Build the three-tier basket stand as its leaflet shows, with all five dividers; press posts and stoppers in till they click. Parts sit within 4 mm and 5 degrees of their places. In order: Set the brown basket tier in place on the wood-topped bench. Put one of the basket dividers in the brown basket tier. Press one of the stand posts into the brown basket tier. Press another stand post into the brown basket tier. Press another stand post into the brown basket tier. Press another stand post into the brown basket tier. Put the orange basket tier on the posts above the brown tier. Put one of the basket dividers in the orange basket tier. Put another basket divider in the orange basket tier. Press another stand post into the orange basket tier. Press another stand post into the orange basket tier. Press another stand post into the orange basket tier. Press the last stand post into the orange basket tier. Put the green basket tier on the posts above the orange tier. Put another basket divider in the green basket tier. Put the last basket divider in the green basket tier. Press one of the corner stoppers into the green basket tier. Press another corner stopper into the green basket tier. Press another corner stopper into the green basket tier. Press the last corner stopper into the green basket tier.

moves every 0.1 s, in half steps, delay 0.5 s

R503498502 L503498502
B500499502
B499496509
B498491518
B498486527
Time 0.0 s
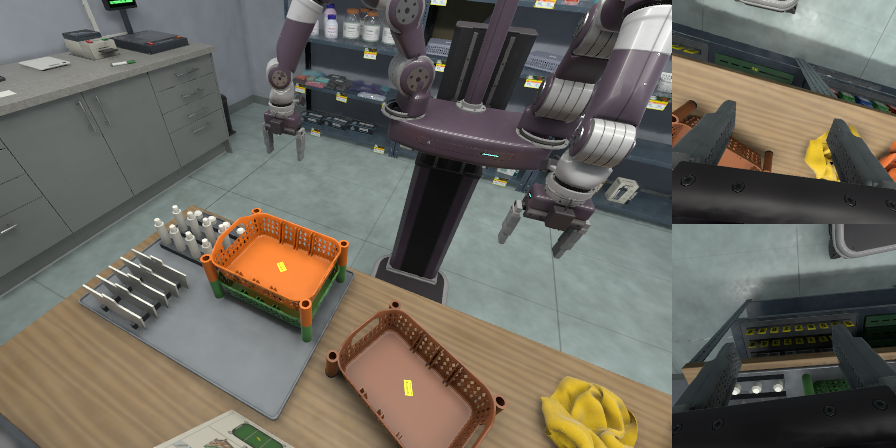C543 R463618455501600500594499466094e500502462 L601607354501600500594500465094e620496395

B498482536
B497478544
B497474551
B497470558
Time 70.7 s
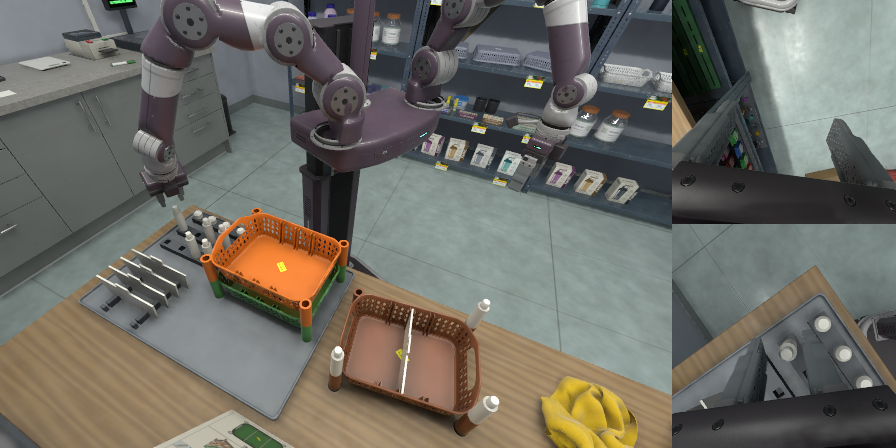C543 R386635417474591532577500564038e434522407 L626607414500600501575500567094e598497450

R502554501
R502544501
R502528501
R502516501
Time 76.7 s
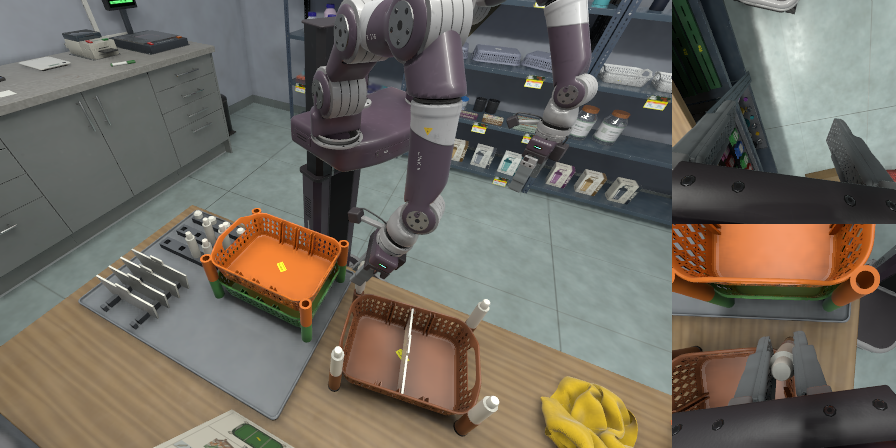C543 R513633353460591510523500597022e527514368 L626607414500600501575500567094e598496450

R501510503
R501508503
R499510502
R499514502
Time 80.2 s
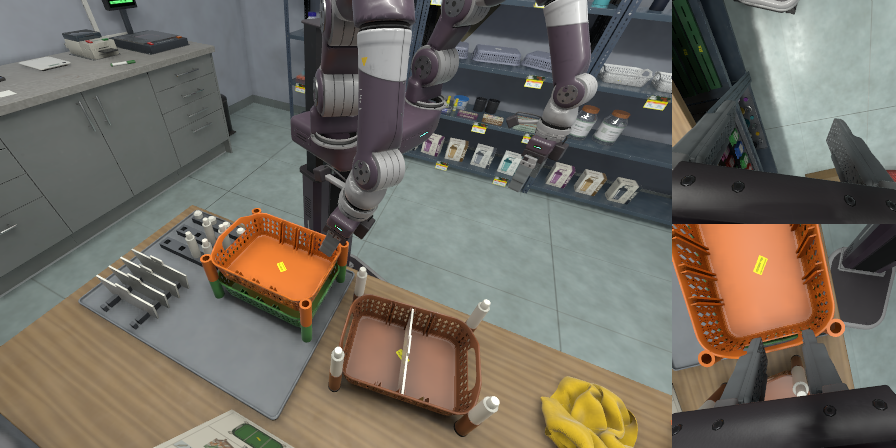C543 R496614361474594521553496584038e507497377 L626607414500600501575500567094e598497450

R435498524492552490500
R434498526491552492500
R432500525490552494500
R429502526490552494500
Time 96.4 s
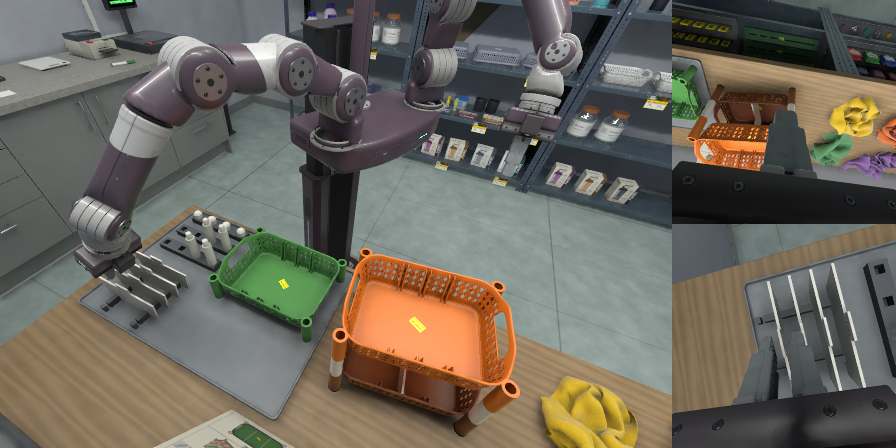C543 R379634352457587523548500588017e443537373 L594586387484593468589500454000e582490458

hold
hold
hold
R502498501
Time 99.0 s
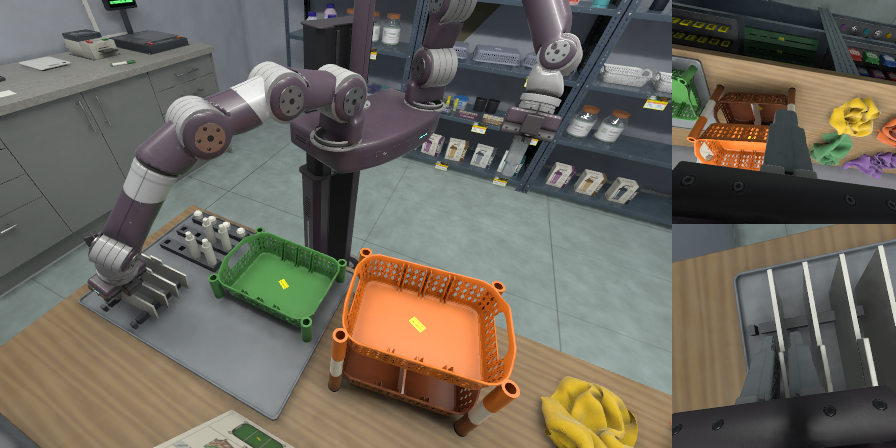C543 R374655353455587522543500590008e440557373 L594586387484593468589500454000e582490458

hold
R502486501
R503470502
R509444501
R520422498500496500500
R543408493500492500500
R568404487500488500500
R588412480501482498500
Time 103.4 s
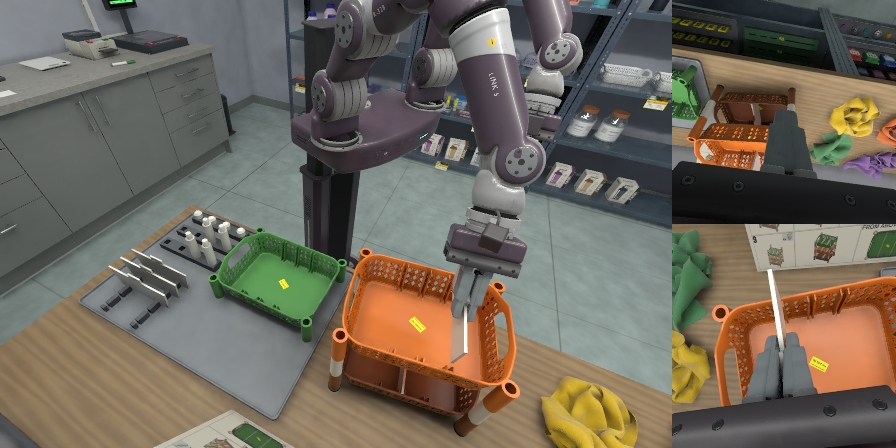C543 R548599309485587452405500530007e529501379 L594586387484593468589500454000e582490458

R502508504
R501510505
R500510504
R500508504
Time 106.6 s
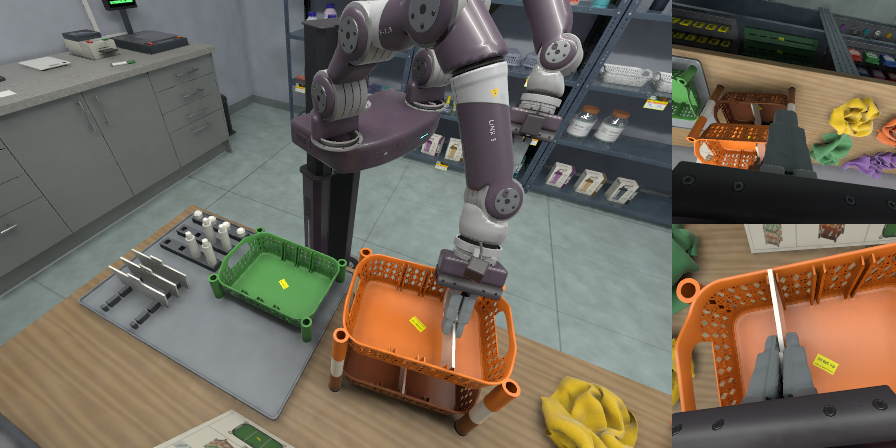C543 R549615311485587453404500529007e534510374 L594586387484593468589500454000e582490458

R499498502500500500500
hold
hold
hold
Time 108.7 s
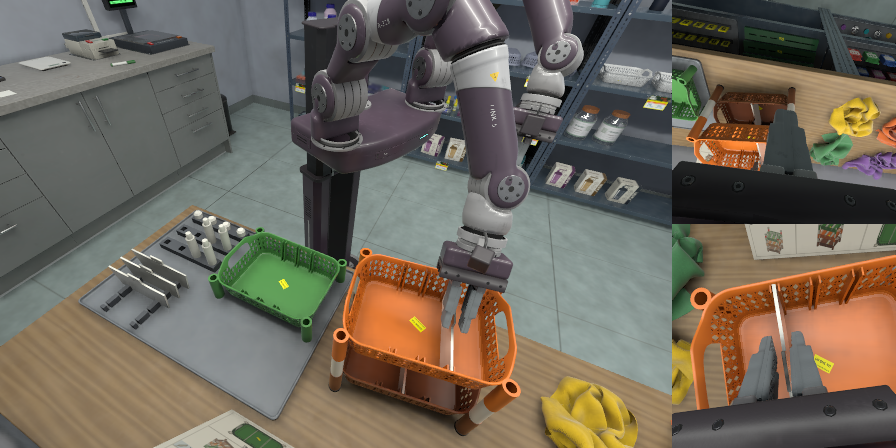C543 R548607311485587453404499529017e531505377 L594586387483593468589500454000e582490458

R367514538501540503500
R368518539501540503500
R365520541499542502500
R367520540499542502500
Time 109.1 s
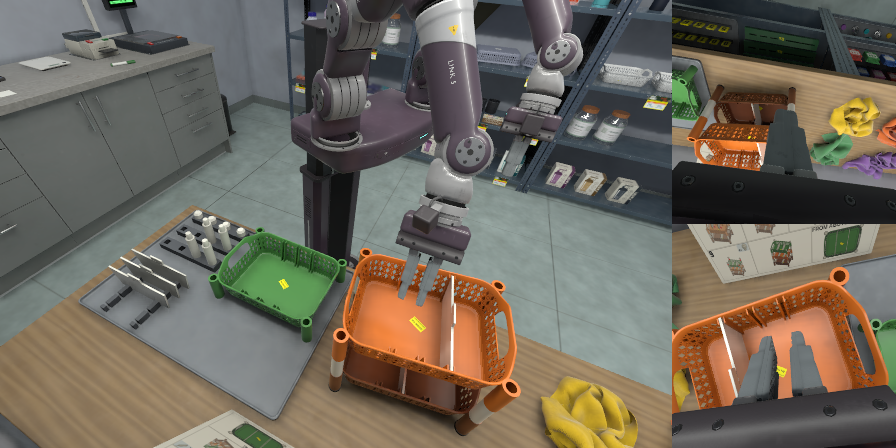C543 R526599317478587456411500545017e520496383 L594586387483593468589500454000e582490458

R369524541501544503500
R372526541501544503500
R372526541499544502500
R372526541499544502500
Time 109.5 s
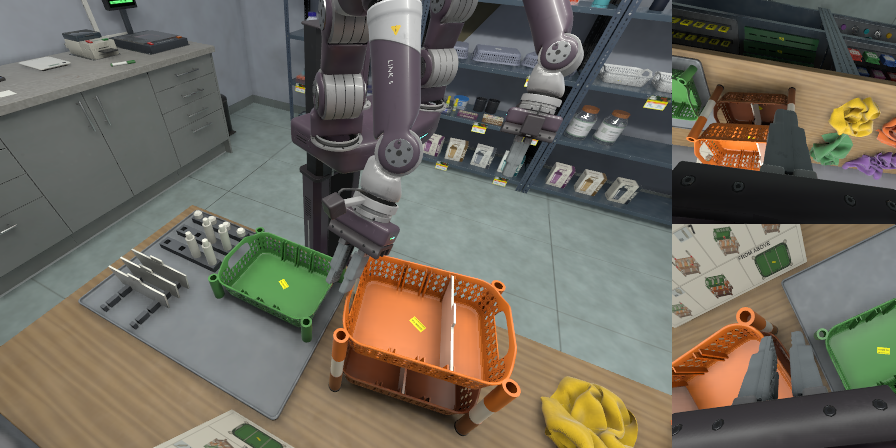C543 R498602325466587464427499568017e509495384 L594586387483593468589500454000e582490457

R371528542501544503500
R373528542501542503500
R374528540499542502500
R374528540499542502500
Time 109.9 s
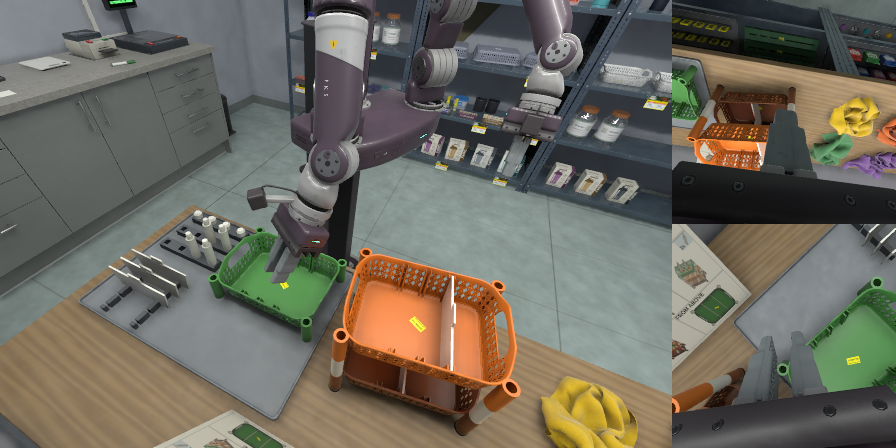C543 R469608333457587477452499588017e497498382 L594586387483593468589500454000e582490457

R375530543501540503500
R376532541500538504500
R376534541498536503500
R377536539499534502500
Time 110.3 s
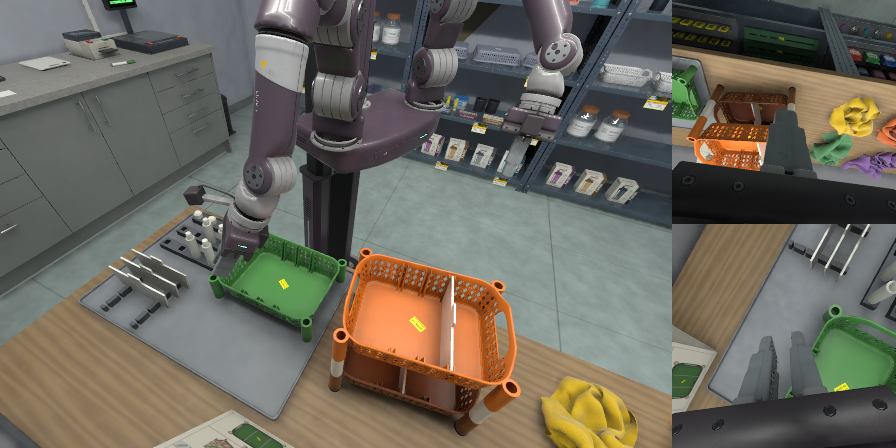C543 R442614341452587492482499598017e483504378 L594586387483593468589500454000e582490457

R379542540499532502500
R383546538501530503500
R400546532500524504500
R420548525498518503500
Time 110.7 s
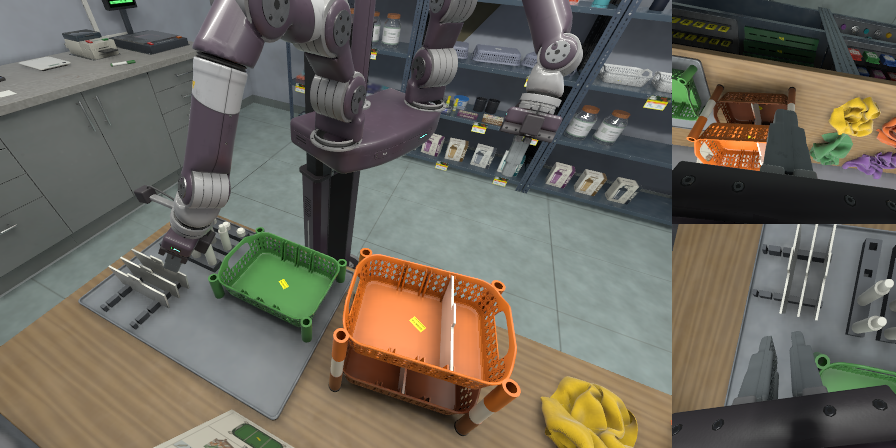C543 R415622350451587507512499599017e466513376 L594586387484593468589500454000e582490457

R450542517498510503500
R478532510
R495518504
hold
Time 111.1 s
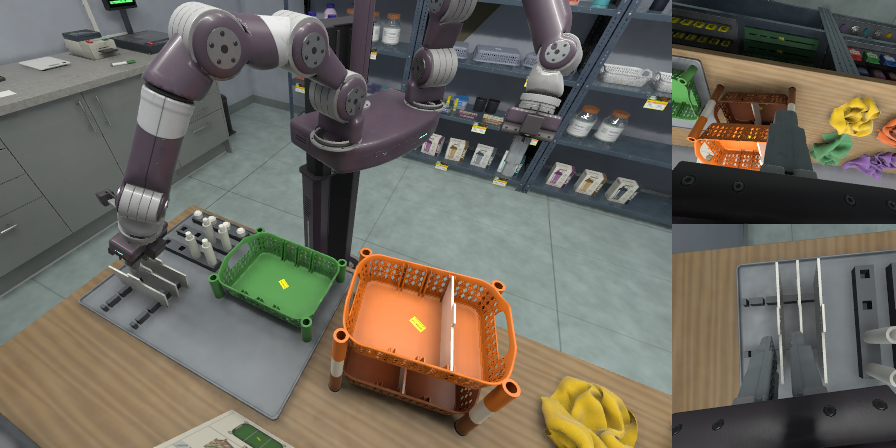C543 R389631358454587519535498594017e448527376 L594586387484593468589500454000e582490458

hold
R499498502500500500500
hold
hold
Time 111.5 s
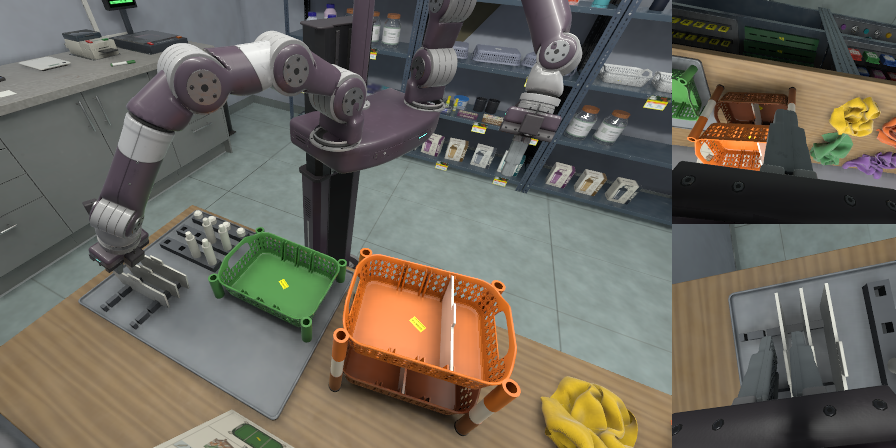C543 R377640361455587522543499590017e441539377 L594586387484593468589500454000e582490458

R503508499
R504522498
R502542497
R501556498
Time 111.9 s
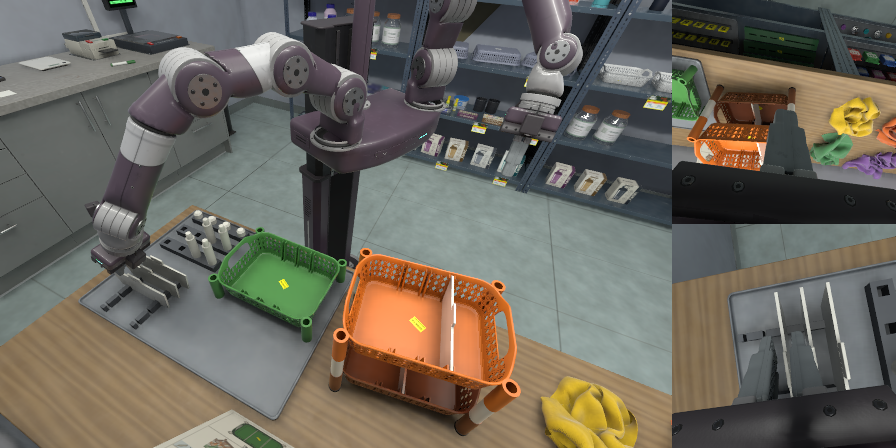C543 R377641361455586522543500590017e441540377 L594586387484593468589500454000e582490458

R502548501
R503532502
R502512501
hold
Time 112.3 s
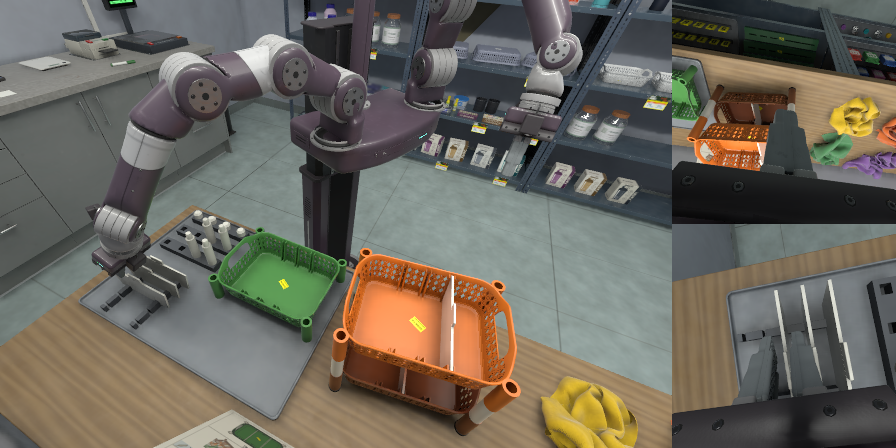C543 R377644361455587522543499590017e440542377 L594586387484593468589500454000e582490458

hold
R502498501500500500482
hold
hold
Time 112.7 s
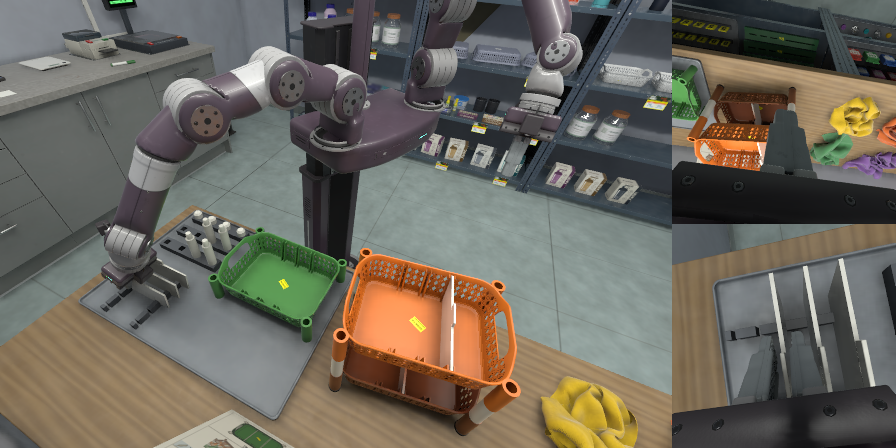C543 R377654360455587522543499590017e439551376 L594586387484593468589500454000e582490458

hold
hold
hold
hold
hold
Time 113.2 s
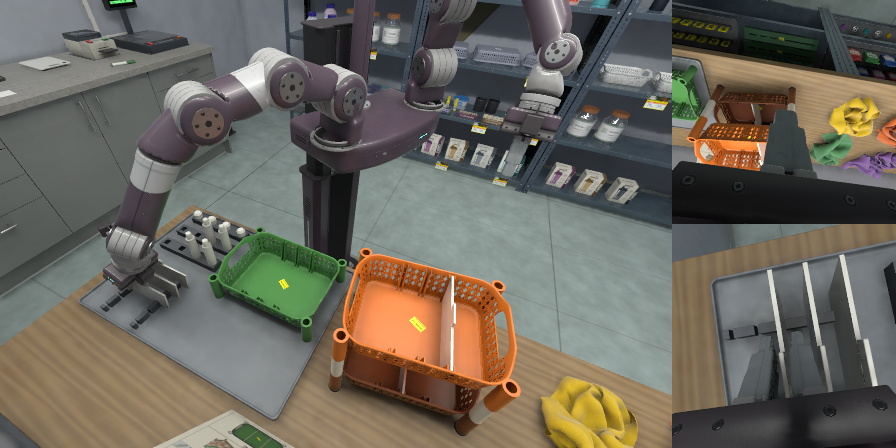C543 R378655360455587522543499590017e439552376 L594586387484593468589500454000e582490458

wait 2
R502484501
R502468501
R512446500500498500500
R525426496500496500500
R554414487500488500500
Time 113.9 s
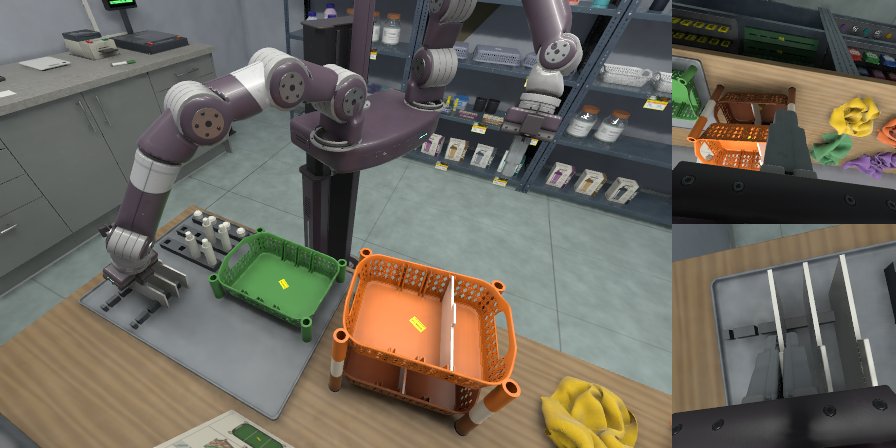C543 R378655360455587522543499590007e439552376 L594586387484593468589500454000e582490458

R581414480501480498500
R599422474501476498500
R605430471501472498500
R612438468501466498500
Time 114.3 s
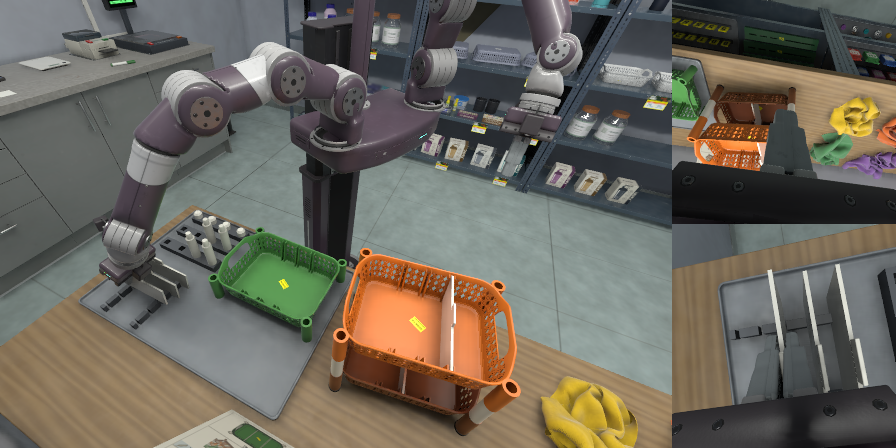C543 R378649360455586522542500591007e440546376 L594586387484593468589500454000e582490458

R616444468501464498500
R619448468501462498500
R616452468501460498500
R619454468501456498500
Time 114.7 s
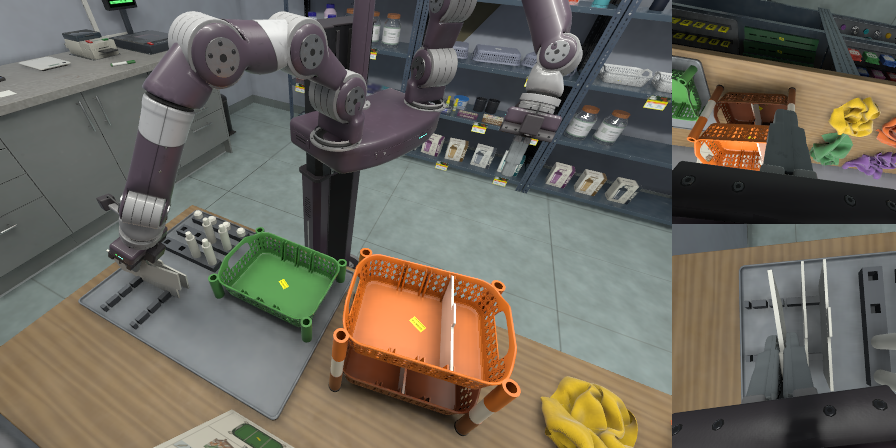C543 R393631356451586515530500595007e451525376 L594586387484593468589500454000e582490457

R621454467500456496500
R620454466500456496500
R620456466501454498500
R621458467501452498500
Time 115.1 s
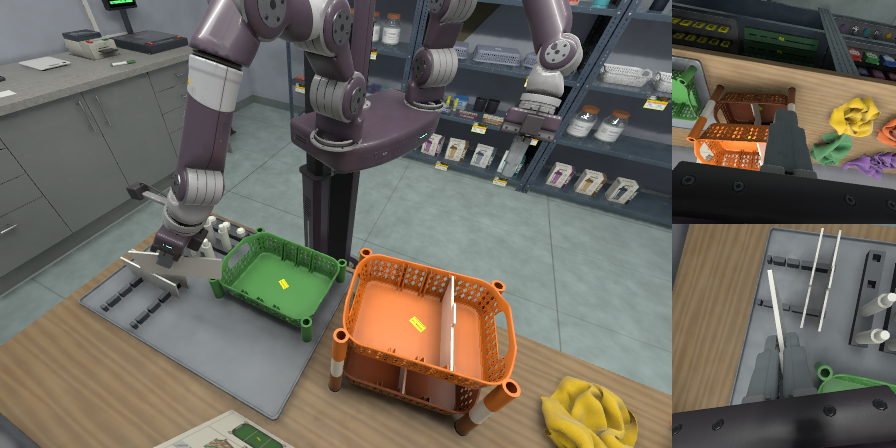C543 R418618348449586501503500600007e469510378 L594586387484593468589500454000e582490457

R621460467501454498500
R624458466499454497500
R626460467499454497500
R626464467501454498500
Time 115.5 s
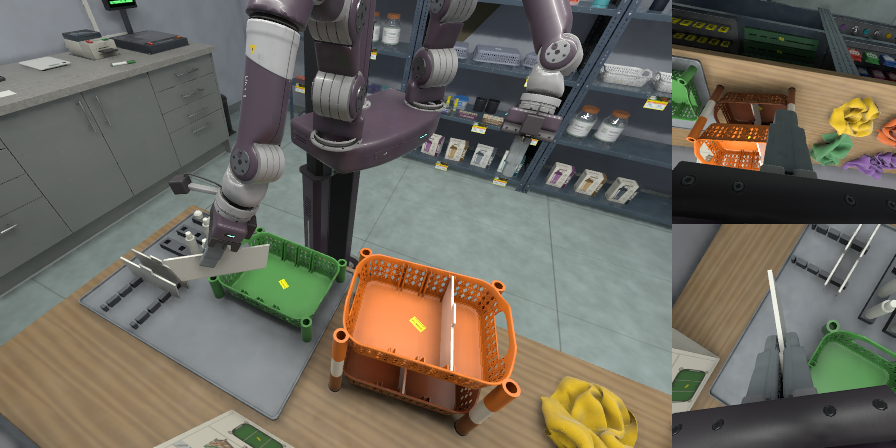C543 R443608340452586485471500596007e485499383 L594586387484593468589500454000e582490457

R626466467501456498500
R629470467499456497500
R630474468499458497500
R628484468499462497500
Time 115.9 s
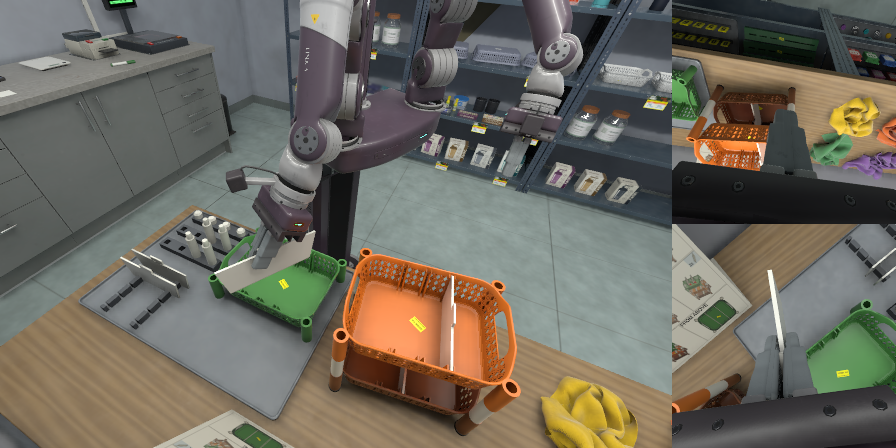C543 R473598331461586468437500577007e499491391 L594586387484593468589500454000e582490457

R625496469499464497500
R606518474501472498500
R578536481499480497500
R542538492
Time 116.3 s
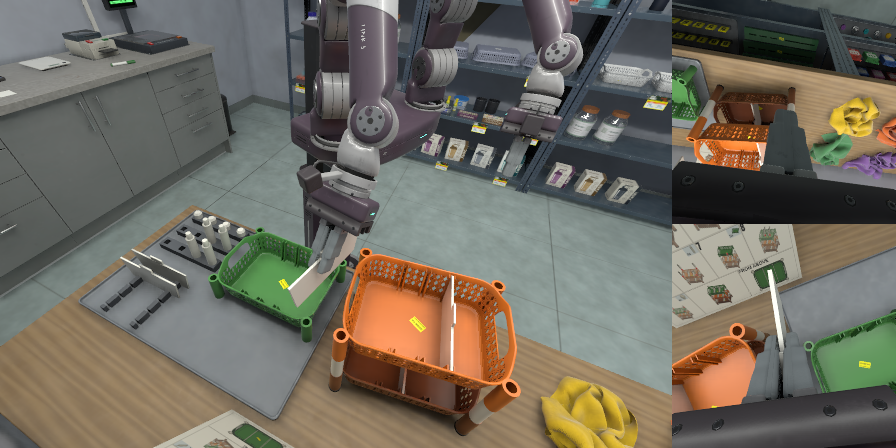C543 R496592324471586459417499556007e506488392 L594586387484593468589500454000e582490457

R514528499498496499500
R502514504
hold
hold
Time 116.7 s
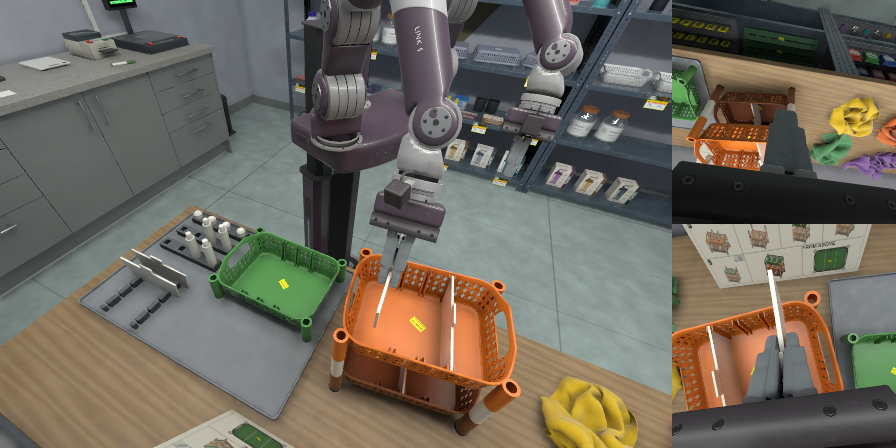C543 R522592317482587454406499534007e515490388 L594586387484593468589500454000e582490457

hold
R500500500
R498502499502500501500
R498504496
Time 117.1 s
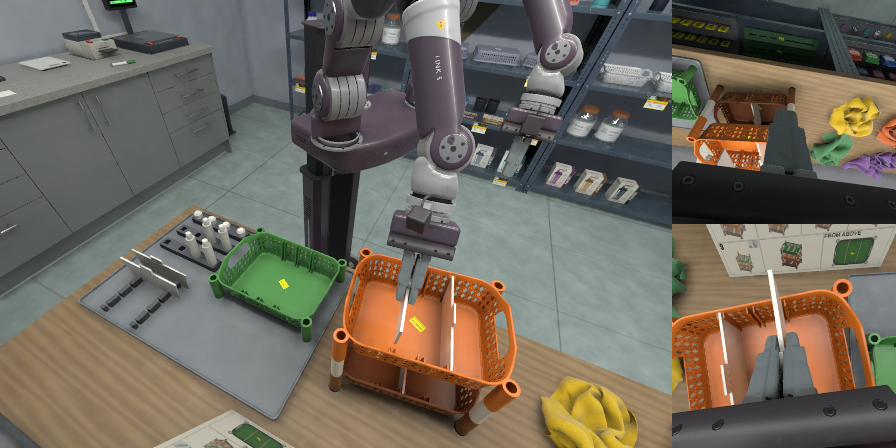C543 R527599316485587452405500530007e518495384 L594586387484593468589500454000e582490458

R498506496
R500508500
R501508503
R501508505
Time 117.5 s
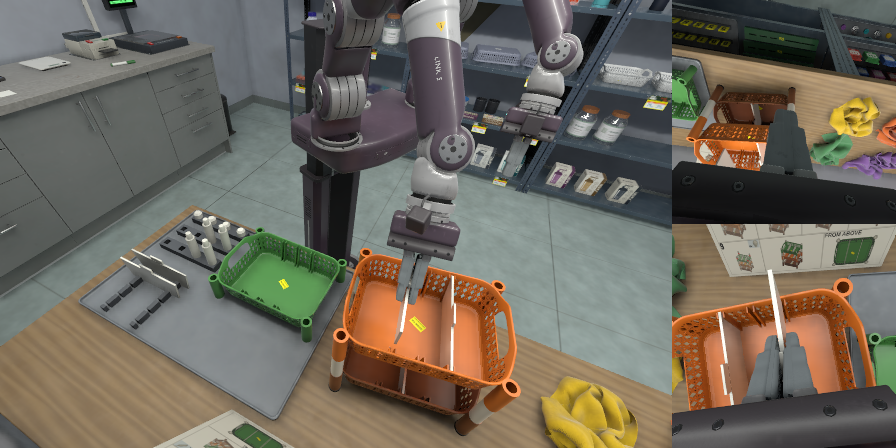C543 R527599316485587452405500530007e518495384 L594586387484593468589500454000e582490457

R501508505
R501508505
R500508504
R500508504500498500500
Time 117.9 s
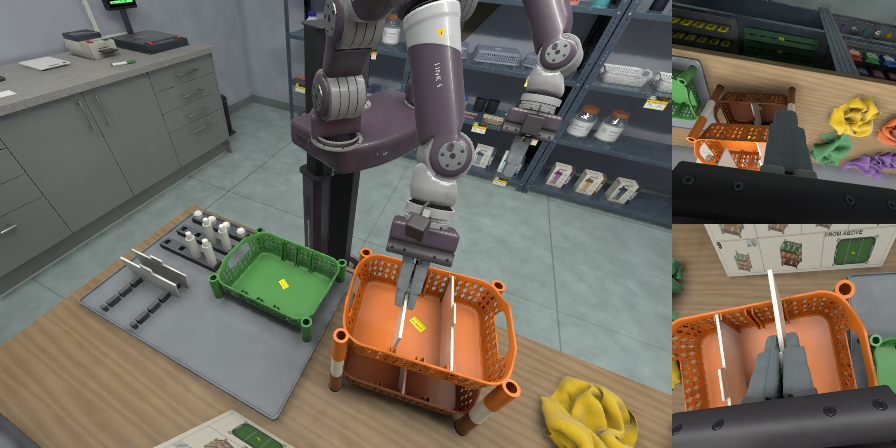C543 R527601315485587453405500530007e518496382 L594586387484593468589500454000e582490458

R501510505
R501510505
R501508505500500500500
R501508505
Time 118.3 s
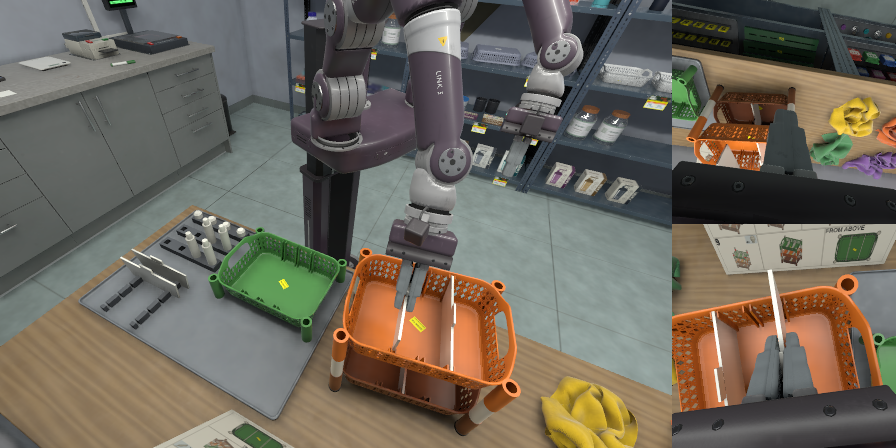C543 R527603315485587453405499530007e519498381 L594586387484593468589500454000e582490458

R501508505
R501508505
R501510505
R501508503
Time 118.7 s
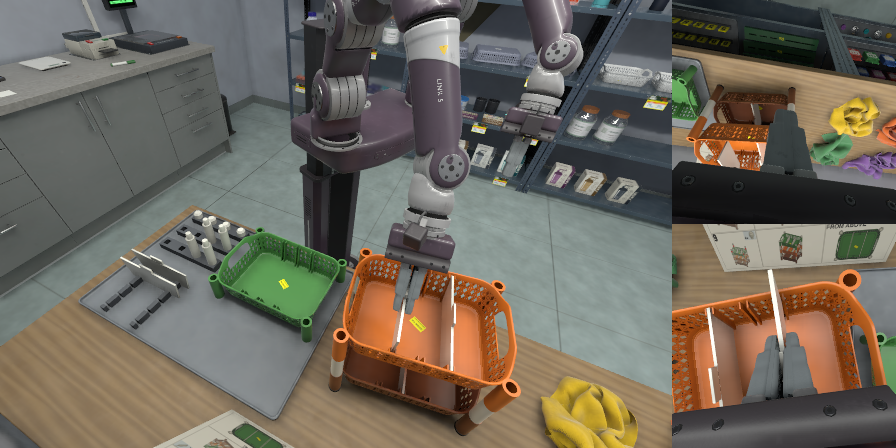C543 R527606316485587453404499529007e520499381 L594586387484593468589500454000e582490457

R500508504
R501510505
R501508505
R501508505
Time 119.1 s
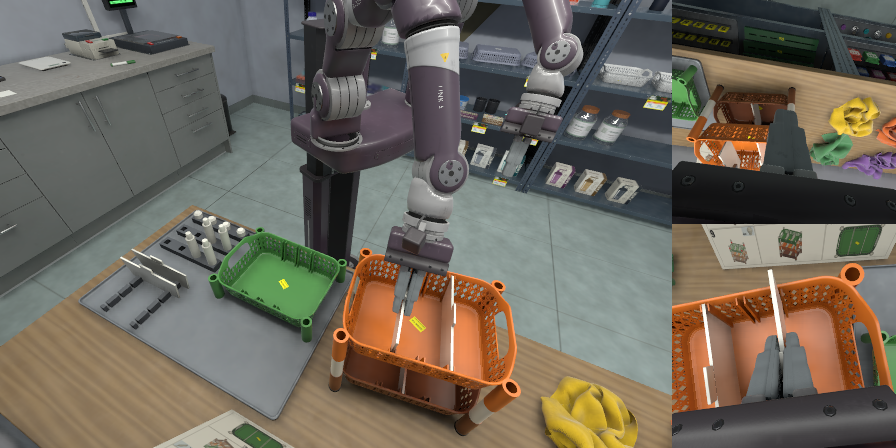C543 R528608316485587453404499529007e520501380 L594586387484593468589500454000e582490457

R501506505
R501506505500498500500
R499504506
R499504506501496498500
